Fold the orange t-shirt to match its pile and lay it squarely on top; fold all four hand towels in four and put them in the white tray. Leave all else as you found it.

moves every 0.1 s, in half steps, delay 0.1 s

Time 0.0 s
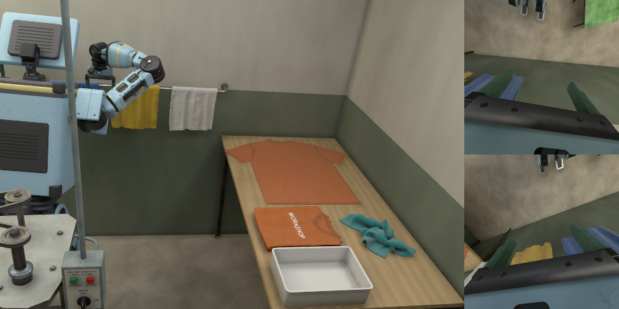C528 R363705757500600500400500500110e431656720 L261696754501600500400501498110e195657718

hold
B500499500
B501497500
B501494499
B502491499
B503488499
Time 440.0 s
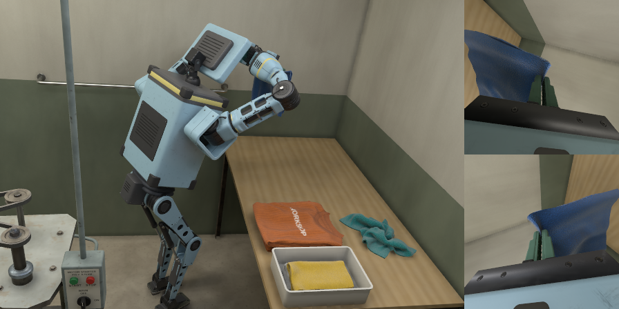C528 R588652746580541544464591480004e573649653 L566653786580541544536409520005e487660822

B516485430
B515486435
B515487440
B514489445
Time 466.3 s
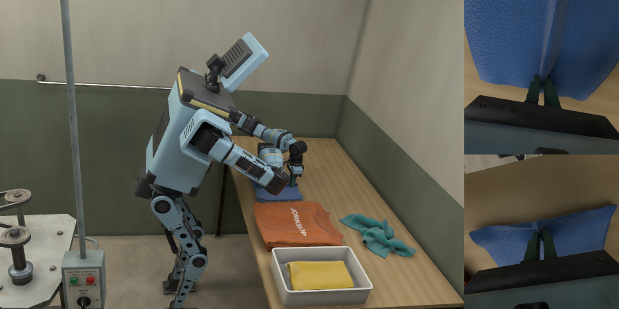C528 R571796713500600500482500598009e574737636 L613796725501600499483501599011e553739773

hold
hold
hold
hold
L500508500
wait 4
R500498500 L500498500
R500484500 L500484500
R500470500 L500470500
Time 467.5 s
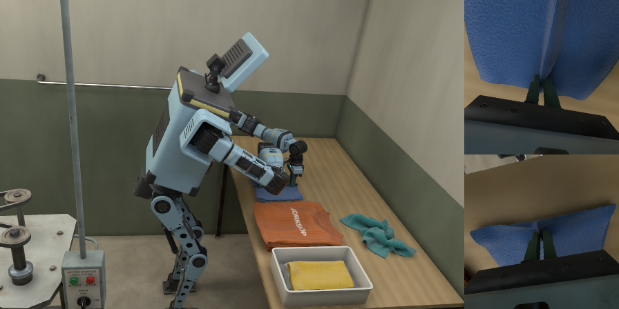C528 R571794713500600500482500598007e574736636 L613794725500600499483501599010e553738774

R499456501500500500495 L500456500
R499446501 L500446497501500501500
R499438504 L500438497
R500436503497500500500 L500436497
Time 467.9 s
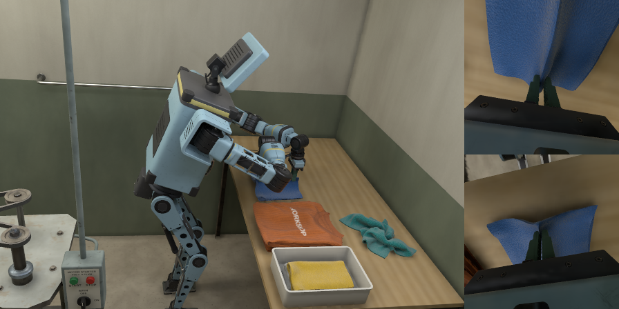C528 R571783714500600500482500598004e576732637 L613783725500600500483500599010e555734774

R500434503 L501434499
R500434503e514464508 L500434497
R499434501e516458507 L500434497
R499434501e519444507 L500436497e516460504
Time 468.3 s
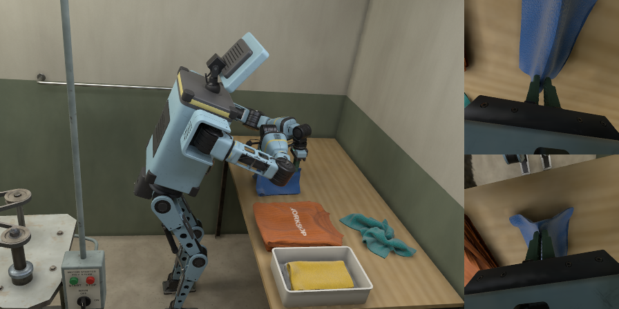C528 R571768714500600500482500598004e580724639 L613768724500600500483501599010e557729775

R499436501e519436507 L500436500e519446510
R499434501e517428505 L501434501e519436512
R497434503e511434505 L500434500e516432512
R497436503e509440506 L501436499e513430510
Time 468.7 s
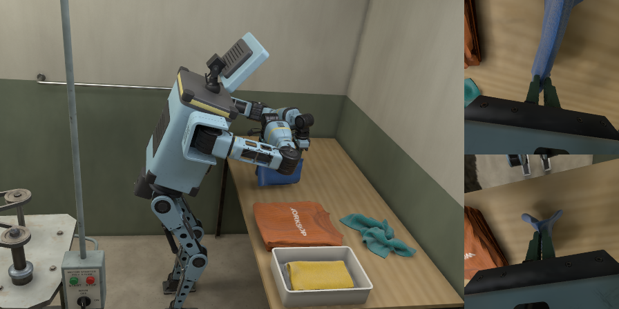C528 R571753715500600500482500598004e583709640 L613753724500600500483500599010e561716777

R499438501e507434504 L503438500501500501500e511432505
R500444500e504444504 L501444501e507448501
R500452500 L501452501e506458500
R499462501 L501462499e503464500
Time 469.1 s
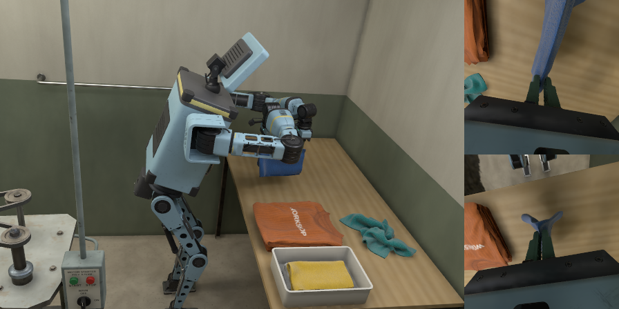C528 R571741715500600500482500598004e584698640 L613741724500600500483500599010e563704778

R499472501 L503472500e501470499
R500484500 L503484500
R499496499
L500502500
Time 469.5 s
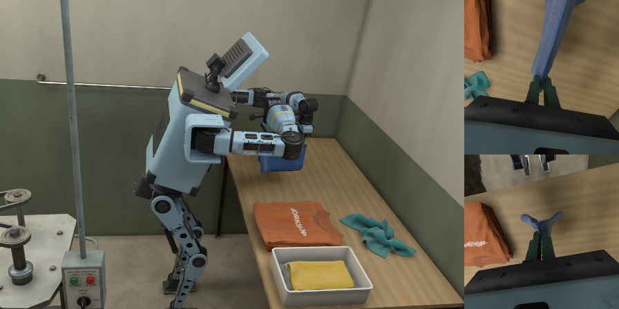C528 R571737716500600500482500598004e584696641 L614737724500600500483500599010e563700778

hold
hold
hold
hold
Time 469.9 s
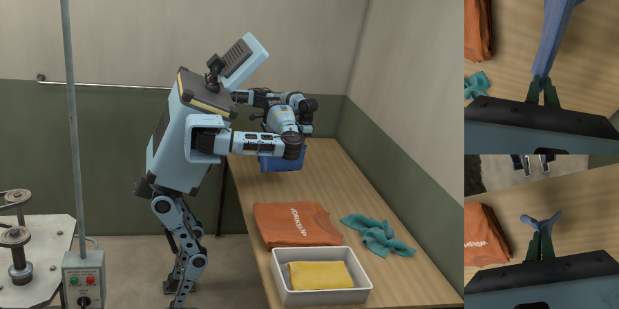C528 R571737716500600500482500598004e584696641 L613737723500600500483500599010e563700778

hold
hold
hold
hold
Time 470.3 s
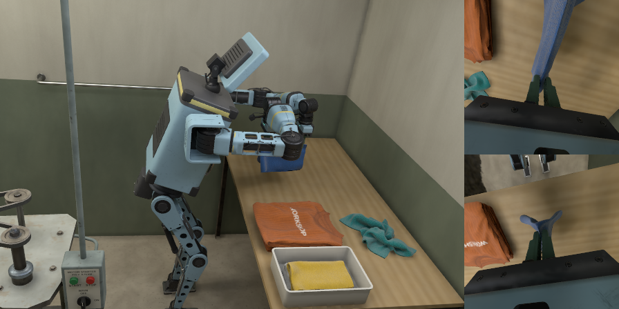C528 R571737716500600500482500598004e584696641 L614737723500600500483500599010e563700778

hold
hold
hold
hold
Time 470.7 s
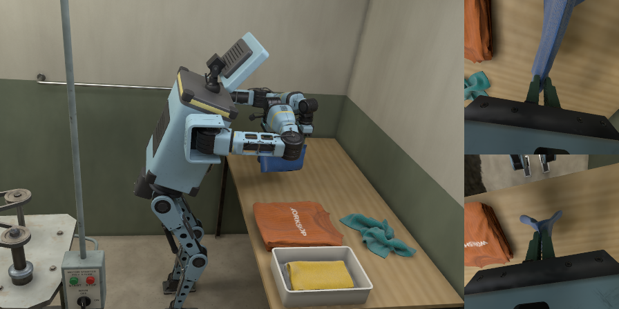C528 R571737716500600500482500598004e584696641 L614737723500600500483500599010e563700778

hold
hold
hold
hold
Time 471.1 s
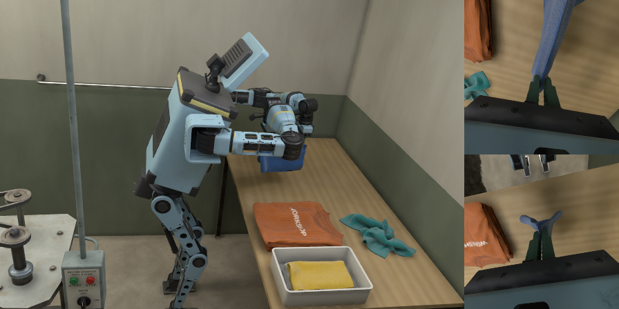C528 R571737716500600500482500598004e584696641 L614737723500600500483500599010e563700778

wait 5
B500498500
B500495500
B500493500
B500491501
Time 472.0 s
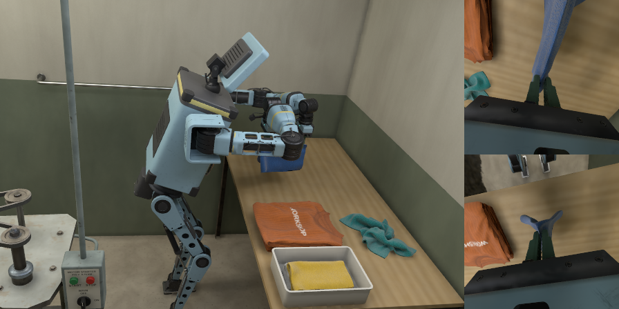C528 R571737715500600500482500598004e584696639 L614737722500600500483500599010e563700776

B500488501
B500485500
B500483500
B500482501
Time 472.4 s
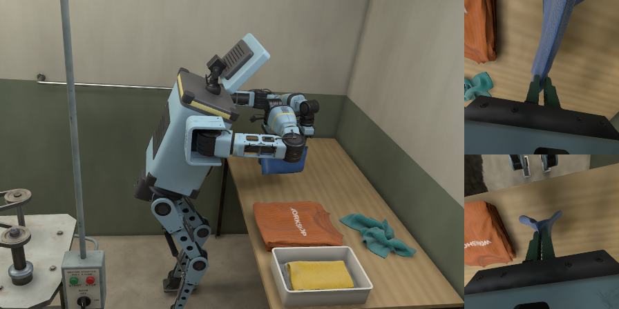C528 R572737709500600500482500598004e585696633 L615737717500600500483500599010e564700770

B501480501
B501477500
B500475500
B500474501
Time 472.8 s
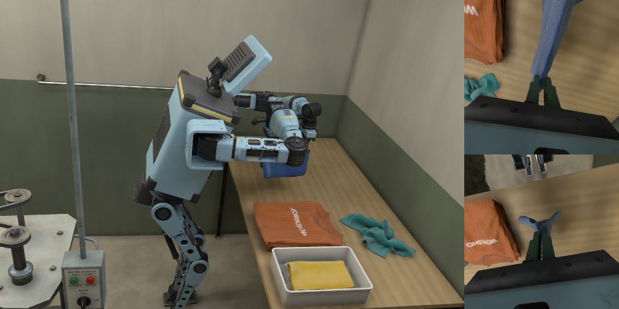C528 R573737700500600500482500598004e587696624 L616737708500600500483500598010e566700761

B500472501
B501470501
B501468501
B501467501
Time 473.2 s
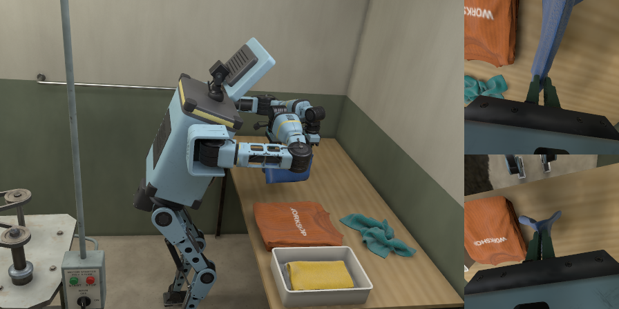C528 R575737688500600500482500598004e590696612 L618737696500600500482500598010e568700749

B500466501
B500464501
B500463501
B501462501
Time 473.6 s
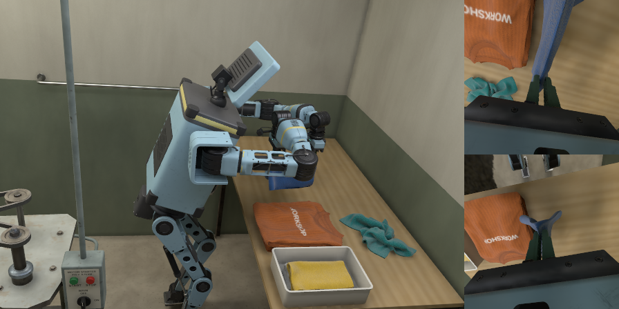C528 R578737674500600500481500598004e592696597 L621737682500600500482500598010e570700734

B501462501
B501461501
B500460501
B500460501
